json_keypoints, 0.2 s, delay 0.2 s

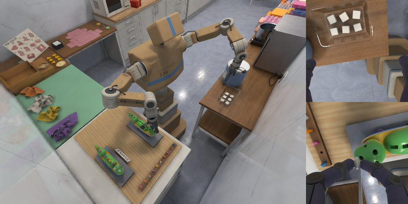R 325 -378 998, 1 0 -100, -99 12 -1, 6, tips 0 -12 145, 0 11 146. L 430 358 1042, 0 0 -100, 0 -100 0, 126, tips 0 75 146, 0 -74 147. Base. Camera 713 -654 1915, -49 37 -79, 67 74 -7
{"right": {"points": [323.7, -378.3, 1118.1, 338.2, -379.9, 998.3, 312.0, -376.7, 998.0], "thumb": [0.0, -11.7, 145.4], "index": [0.0, 11.4, 146.1]}, "left": {"points": [430.4, 358.3, 1162.2, 430.1, 285.1, 1042.3, 430.1, 431.2, 1042.1], "thumb": [0.0, 74.6, 146.0], "index": [0.0, -74.1, 146.5]}, "base": [0.0, 0.0, 0.000]}

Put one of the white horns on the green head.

{"right": {"points": [292.3, -387.1, 1129.1, 301.8, -388.4, 1009.1, 281.9, -385.9, 1009.2], "thumb": [0.0, 0.8, 139.7], "index": [0.0, -6.9, 137.6]}, "left": {"points": [430.7, 358.0, 1162.0, 430.6, 284.9, 1042.1, 430.6, 431.0, 1042.0]}}
